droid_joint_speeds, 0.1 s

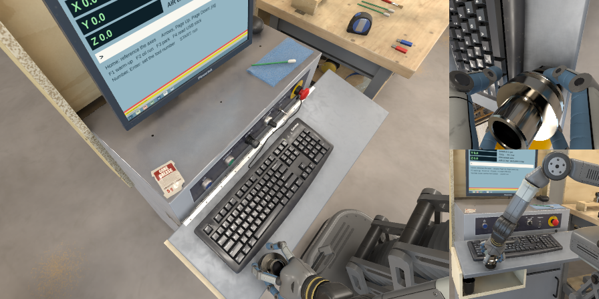R joints -63 71 80 -80 35 -1, 363 384 848, 64 0 -77, -54 72 -45, 63, tips 0 -41 123, 36 0 123, 0 35 123, -36 0 123. Torso joints 319. Camera 392 498 1498, 34 -37 -86, -75 -66 -1

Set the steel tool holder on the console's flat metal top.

[0.00, 0.00, 0.00, 0.00, 0.00, 0.00, 0.55, 0.000, 0.015, 0.000, 0.012, 0.000, 0.001, 0.000, 0.039, -0.010, 0.015, 0.000, 0.000, 0.000]
